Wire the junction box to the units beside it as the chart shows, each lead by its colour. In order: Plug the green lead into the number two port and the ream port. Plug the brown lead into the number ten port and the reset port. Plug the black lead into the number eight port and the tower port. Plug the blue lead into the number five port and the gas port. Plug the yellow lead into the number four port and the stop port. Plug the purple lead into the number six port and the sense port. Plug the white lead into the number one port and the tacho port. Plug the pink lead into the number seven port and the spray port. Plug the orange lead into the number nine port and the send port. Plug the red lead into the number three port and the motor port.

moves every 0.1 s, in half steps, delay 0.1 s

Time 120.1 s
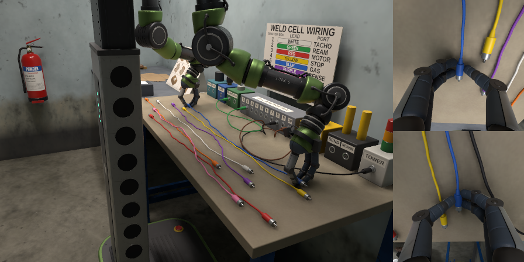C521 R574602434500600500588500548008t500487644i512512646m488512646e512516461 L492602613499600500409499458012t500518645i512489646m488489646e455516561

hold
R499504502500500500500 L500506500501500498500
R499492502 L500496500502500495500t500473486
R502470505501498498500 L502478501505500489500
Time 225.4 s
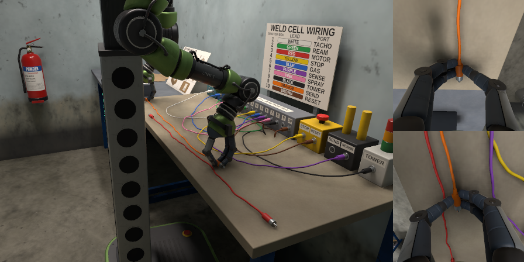C521 R520602458500600500588500548008t500484644i512508645m488510645e465507438 L435602637500600500406500465007t500514643i512490645m488490645e469516564

R510442501504496493500 L539420477500510500500t500482492i500514494m500514494
R521430501506490489500 L569434451501520498500i500515493m500515493
R535436501506482489500 L593458430501528498500t500478490i500517492m500518492
R546456501507474492500 L608478416500532500500t500476487i500520490m500520490
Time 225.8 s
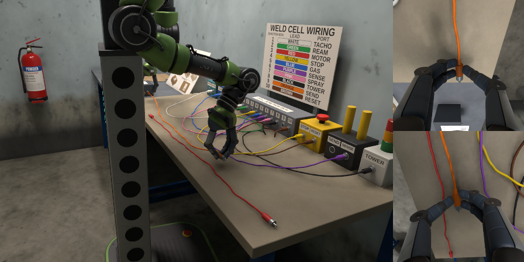C521 R522595459503600502587496550008t500484644i512509645m488510645e461505437 L440592634500600500405500469007t500515643i512490645m488490645e470517557

R558476502504468495500 L615490414500532500500t500474486i500521489m500521489
R564488504503464497500 L619494415501534498500
R564494504501462498500 L622496418499532497500
R564496504498462499500 L625498421499532497500
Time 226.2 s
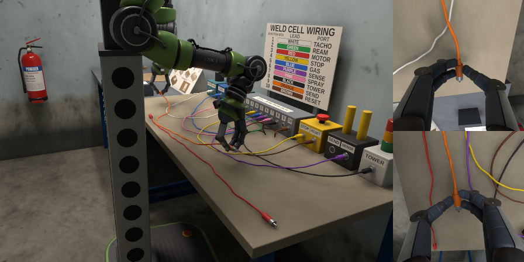C521 R530589459506600506577491563008t500484644i512509645m488510645e463506439 L458589621499600500401499486007t500514643i512490645m488490645e468514539

R564496504497462501500 L628498426499530497500
R564496504497462503500 L630500431499530497500
R564496504495462503500 L630498431499530496500
R564496504496462501500 L626500426499532496500
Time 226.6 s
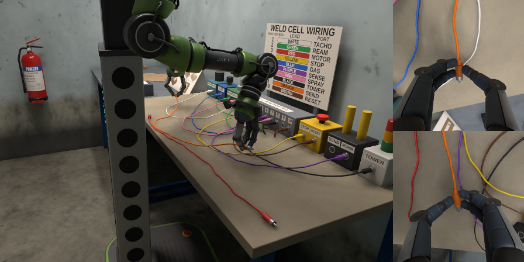C521 R540588460504600507562492578008t500484644i512509645m488510645e470510442 L479588609499600501400499503006t500514643i512490645m488490645e457512534

R564496504496462501500 L614498411497534495500
R565496502498464499500 L592498393497536495500
R565496502500464500500 L577498380496540492500
R565496502500462500500 L571498374495540490500
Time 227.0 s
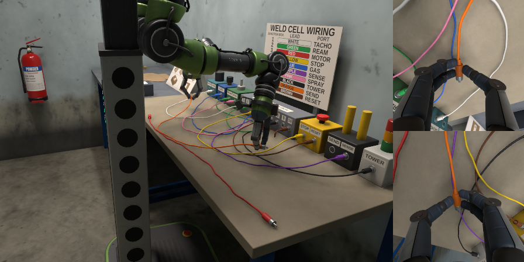C521 R551588461502600505544494590008t500484644i512509645m488510645e478513444 L498588596501600501402501522006t500514643i512490645m488490645e447512542

R562496504500462500500t500527486i500478488 L575496375494540487500
R564496504501462498500 L582496380492540485500
R564496504501462498500 L590498387490540484500
R565496502503462499500 L597498391488540485500t500475487
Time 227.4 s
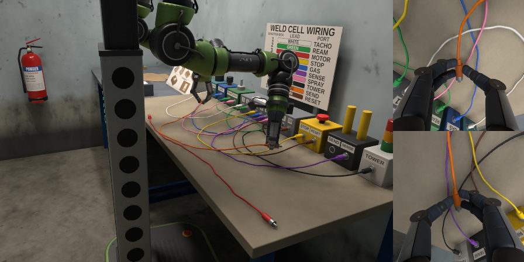C521 R561587461501600506524494597008t500484644i512508645m488510645e485514447 L510587576506600498410506543006t500514643i512490645m488490645e440511553

R566494503503462499500 L601498392489538488500
R565496502503462499500 L605496393489538490500
R565496502503462499500 L606496396492538491500
R565496502503462499500 L608496397494538494500
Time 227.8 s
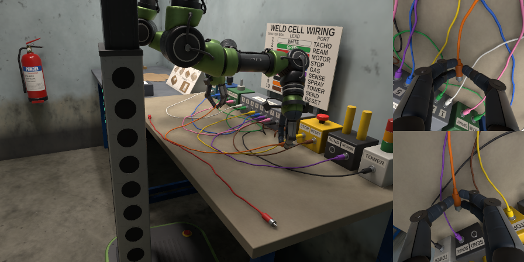C521 R572587462500600508503492600008t500484644i512508645m488510645e491516450 L526587559512599492422514561007t500514643i512490645m488490645e449514561

R562496504503462499500 L607496399497536497500
R564494504503462499500 L609494399498536499500
R562494504503462499500 L609494399501536503500
R565494502503462499500 L609494399506536506500
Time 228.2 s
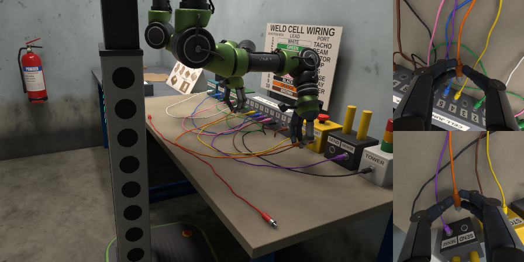C521 R582586462498600509482491598008t500484644i512508645m488510645e498516452 L544587543512599487437517575007t500514643i512490645m488490645e466516560

R562500504502464501500 L609494401512536508500
R561508506502468501500 L606494402516536509500
R558520511500474500500 L601506418518532508500
R551532513501482498500 L591526442516524508500
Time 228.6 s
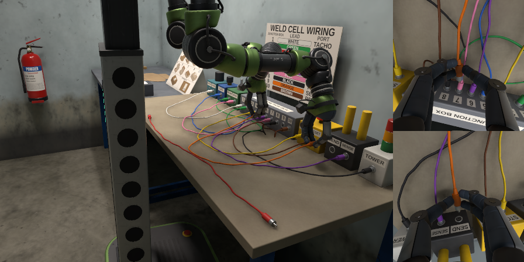C521 R593586463495599510462489592008t500484644i512508645m488510645e506516454 L562586527505599491453510587007t500514643i512490645m488490645e489514550

R538536513 L571538469513516506500
R526530511 L549538491509508503500
R514520509 L527528502
R504510506
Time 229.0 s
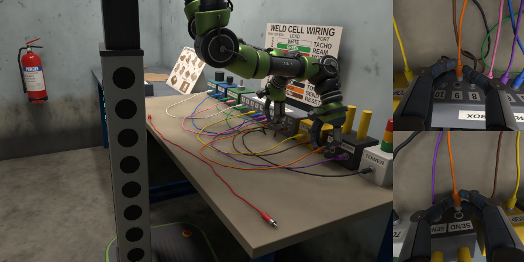C521 R601592465495599510455489589008t500484644i512508645m488510645e513516456 L575591519500600499462501593007t500514643i512490645m488490645e508506540

L501506503t500478489i500520490
R499500502 L499502502t500483493i500515493m500516492
Lt500484494m500515493
hold
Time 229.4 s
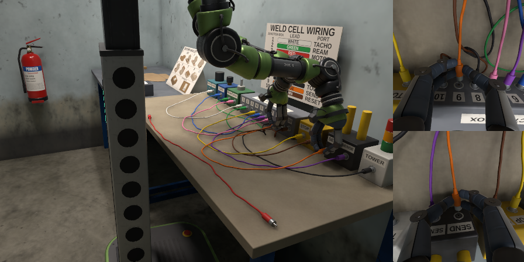C521 R601593465495599510455489589008t500484644i512508645m488510645e514516456 L576593520500600500463500593007t500514644i512490645m488490645e511504538

Lt500483493
hold
hold
hold
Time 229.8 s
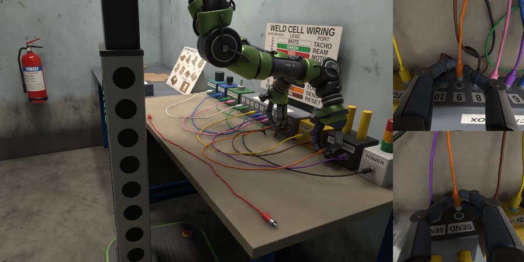C521 R602593465495599510455489589008t500484644i512508645m488510645e514516456 L577594520500600500463500593007t500515644i512490645m488490645e511504538

hold
R496496501 L496498501
R495496503 L493498502
hold
R495498503
hold
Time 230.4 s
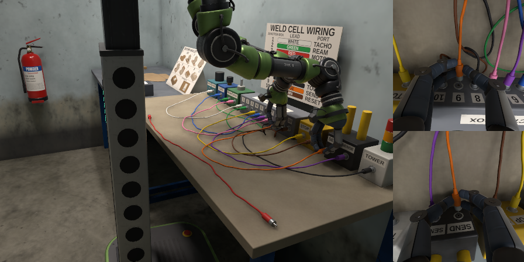C521 R601593466495599510455489589008t500484644i512508645m488510645e514516456 L576594520500600500463500593007t500515644i512490645m488490645e511505539

hold
hold
R501500503500504500500 L505500504500506500500
R504502506499510502500 L510502508500512500500
R508504507499512502500 L510502508
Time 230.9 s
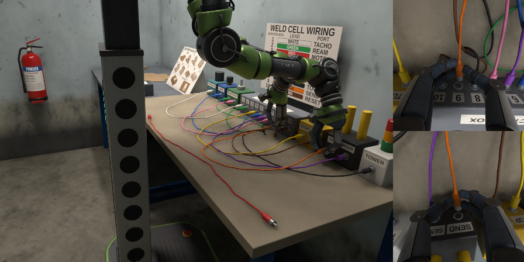C521 R601593466495599510456489589008t500484644i512508645m488510645e514516456 L577594520500600500464500593007t500515644i512490645m488490645e511505539

R510504508500512500500 L506502506500508500500
R510502508500508500500 L505500504
R508500507 L505500504500504500500
R508498507 L505498504
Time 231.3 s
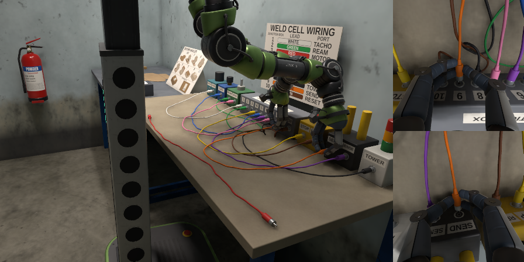C521 R603594467495599510461489592008t500484644i512508645m488510645e517515457 L578594521500600500468500595007t500515644i512490645m488490645e512504539

R506498506 L505498504
R505500504 L505498504
R505498504 L505498504
R505498504 L505498504
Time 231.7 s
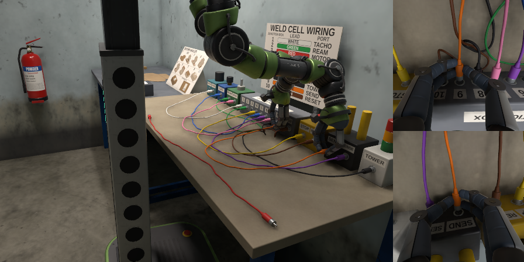C521 R605594467495599510462489592008t500484644i512509645m488509645e519515458 L579594521500600500469500595007t500515644i512490645m488490645e513503538

R506496506 L506498506t500481491m500516492
R506498506 L506498506t500478489i500518491m500518491
R508496507 L508498507t500476487i500520490m500520489
R510496508t500526487i500477487 L510498508t500475486i500521489m500522488
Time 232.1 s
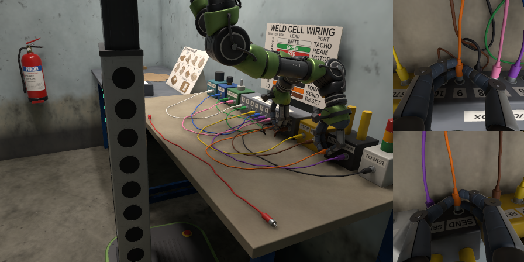C521 R605594468495599510462489592008t500484644i512509645m488509645e520515458 L580594522499600500469500595007t500514644i512490645m488490645e514503538

R512496508 L512496508t500475487
R513496511 L512496508
R515496511 L514496509
R517496512 L518496510
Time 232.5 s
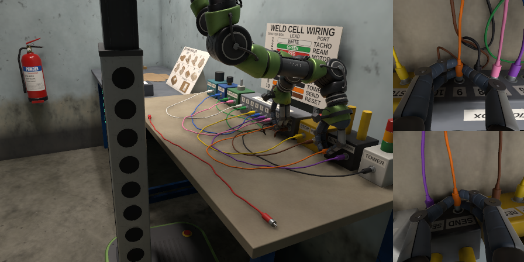C521 R606594468495599510462489592008t500484644i512508645m488509645e521515458 L580594522499600500470500595007t500514644i512490645m488490645e515502538

R519496513 L520496511
R523496514 L521496513
R523496514 L517498512
R512498508501500498500 L512498508
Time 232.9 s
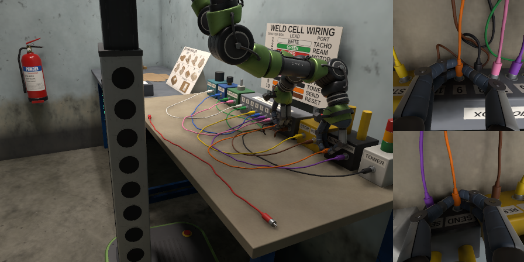C521 R607594468494599509462489592008t500484644i512508645m488509645e523514459 L581594523499600500470500595007t500514643i512490645m488490645e516501538

R505498504 L505498504t500474486i500521490m500520490
R497500501 L500498500
R492500499 L496500499
R496500501
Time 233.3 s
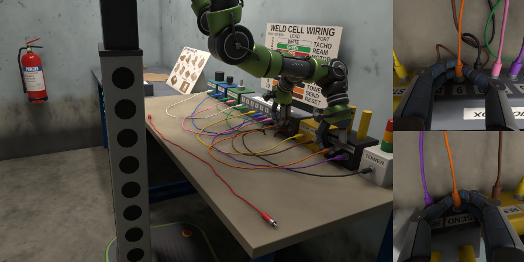C521 R607594468495599510462489592008t500484644i512508645m488509645e523514459 L581594523499600500470500595006t500514643i512490645m488490645e516502538

R499500502 L501498503
hold
hold
hold
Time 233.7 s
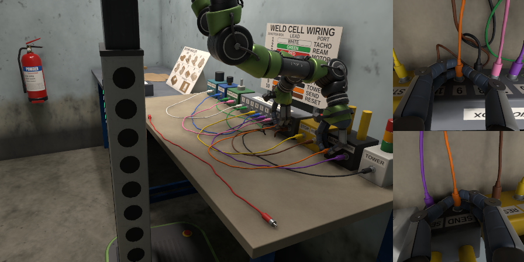C521 R607594468495599510462489592008t500484644i512508645m488509645e522515458 L581594523500600500469500595006t500513643i512490645m488490645e515502538

Rt500514495i500488495m500489496 Lt500487494i500511496m500511496
Rt500499500i500499500m500499500 Lt500499500i500501500m500501500
Rt500499500i500501500m500501500 Lt500501500i500499500m500499500
Rt500498500i500503500m500503500 Lt500501500i500499500m500499500
R499500502
Li500500499
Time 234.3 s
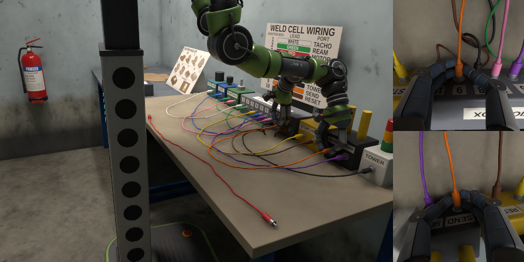C521 R607594468495599510462489592013t500481644i512510646m488511646e522515458 L581594523500600500469500595011t500516644i512487646m488488646e515502538

Lm500500499
Li500501499
R496492501t500500499 L496494499t500499499
R492480499m500501499 L492482497498500499500i500502499
R482462490500504500500 L484466499496498499500
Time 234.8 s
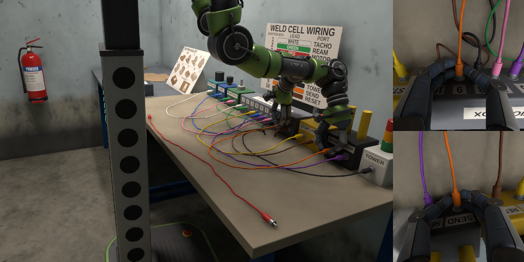C521 R607594468495599510462489592015t500481644i512512646m488513646e522515458 L582594523500600500469500595012t500516644i512486646m488488645e515502538

R470444477498508499500i500501500m500501500 L468446500494494498500i500501500
R453444457498518499500t500500501i500506500m500504501 L446444510492486497500t500500501i500497501m500497501
R437462437498530499500m500505502 L425460522489474494500t500501501i500496501m500496501
R424482418498540499500t500500502i500505501 L409480533485466493500t500502502i500496501m500496501
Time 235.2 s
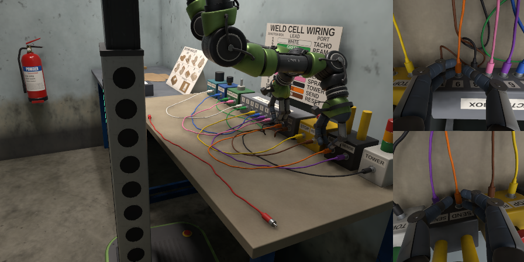C521 R603587465496599510466490593016t500481644i512513646m488514645e516516457 L578587522501600498466502594011t500516643i512487645m488487645e507507542

R419496408496546499500 L403494538480462491500
R416500403496550501500 L403500539478460489500t500502501i500498501m500498501
R414500402496550501500i500501500m500501500 L401502539480460489500
R415500400496550501500 L396502539483458488500
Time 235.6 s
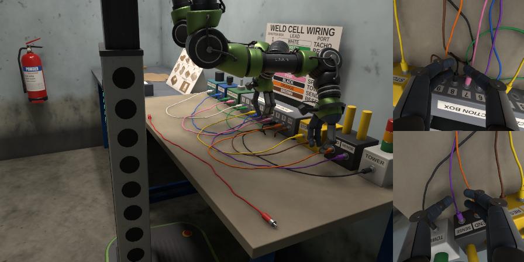C521 R591585451499600509489491599020t500480645i512518647m488518647e505516454 L564585527507599489449513585017t500518645i512484646m488484646e490514551

R415502400496550501500 L392502540487456489500
R415502400496550501500 L388502541490456492500t500501500i500499500m500499500
R412502402495550503500 L387502543495454496500
R412502402495550503500 L385502542498454499500
